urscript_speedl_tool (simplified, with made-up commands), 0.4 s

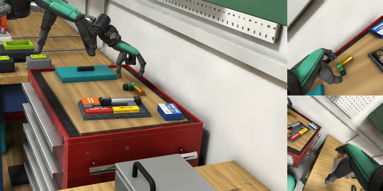R -163 253 939, 0 100 0, 96 0 28, 96, tips 15 -12 123, 21 106 124, 4 106 125, -13 107 122, -28 104 102. L -14 489 1524, 7 100 2, -93 7 -35, 67, tips 15 -6 124, 24 -87 125, 6 -88 125, -10 -41 66, -22 -39 59. Base. Camera 570, 3 35 94, 100 -8 0

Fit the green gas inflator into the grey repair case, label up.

right: speedl(in_tool([0.000, 0.000, 0.000, 0.00, 0.00, 0.00]), a=5)
right: rq_move(0)
right: set_thumb([0.000, 0.000, 0.000])
right: set_index([0.000, 0.000, 0.000])
right: set_middle([0.000, 0.000, 0.000])
right: set_ring([0.000, 0.000, 0.000])
right: set_little([0.000, 0.000, 0.000])
left: speedl(in_tool([-0.015, -0.013, 0.007, 0.01, 0.00, -0.14]), a=5)
left: rq_move(78)
left: set_thumb([0.000, 0.000, 0.000])
left: set_index([0.000, 0.000, 0.000])
left: set_middle([0.000, 0.000, 0.000])
left: set_ring([0.000, 0.000, 0.000])
left: set_little([0.000, 0.000, 0.000])
set_base([0.000, 0.000, 0.000])
